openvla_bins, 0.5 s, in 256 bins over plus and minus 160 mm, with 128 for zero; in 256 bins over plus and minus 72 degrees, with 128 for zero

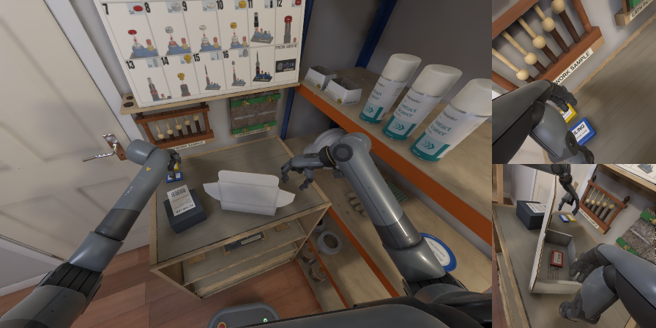R 170 65 620, -13 77 63, -83 -43 36, 44, tips 17 16 123, 26 77 124, 6 77 124, -13 40 67. L -305 21 756, 6 68 73, 15 71 -68, 78, tips 17 1 123, 28 -94 124, 6 -94 124, -13 -40 67. Base. Head -7 47. Camera 654, 0 -68 -73

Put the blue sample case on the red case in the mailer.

128 128 128 128 128 128 118 128 128 128 128 128 128 128 128 128 128 128 128 113 130 131 129 116 116 208 128 128 128 128 128 128 128 128 128 128 128 128 128 128 128 128 128
